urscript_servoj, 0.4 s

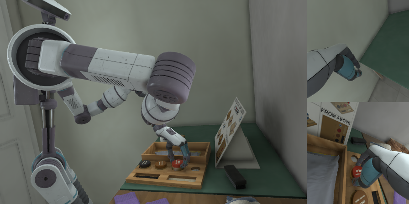R joints 80 48 -111 123 41 -102 152, 472 -246 50, 0 -1 -100, 38 -92 0, 47, tips 21 21 153, 30 88 154, 5 90 155. L joints 20 43 -7 118 24 -88 39, 610 392 181, 0 0 -100, -95 -31 0, 0, tips 22 -44 153, 25 -72 155, 8 -54 93. Torso joints 560. Base. Camera 72 -1059 475, 36 92 -15, 92 -38 -13
servoj([1.3938, 0.8399, -1.9434, 2.1498, 0.7090, -1.7828, 2.6605]) # right
rq_move(154) # right
set_thumb([0.021, 0.021, 0.153]) # right
set_index([0.030, 0.088, 0.154]) # right
set_middle([0.005, 0.090, 0.155]) # right
servoj([0.3550, 0.7434, -0.1257, 2.0583, 0.4271, -1.5390, 0.6825]) # left
rq_move(255) # left
set_thumb([0.022, -0.044, 0.153]) # left
set_index([0.025, -0.072, 0.155]) # left
set_middle([0.008, -0.054, 0.093]) # left
set_torso([0.560])
set_base([0.000, 0.000, 0.0000])

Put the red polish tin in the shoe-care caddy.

servoj([1.3776, 0.8344, -1.9459, 2.1333, 0.6943, -1.7721, 2.6618]) # right
rq_move(186) # right
set_thumb([0.022, 0.037, 0.150]) # right
set_index([0.029, 0.080, 0.153]) # right
set_middle([0.006, 0.083, 0.153]) # right
set_thumb([0.022, -0.044, 0.154]) # left
